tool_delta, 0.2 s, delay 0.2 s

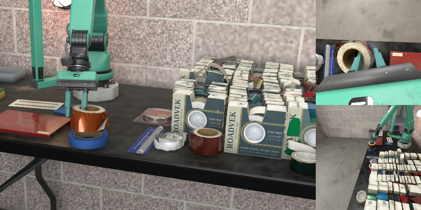R -220 426 1221, 0 88 -48, -100 0 0, 32. Camera 512, 1 31 95, 100 -3 0

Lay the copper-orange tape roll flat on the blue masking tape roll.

R487500517500494512468
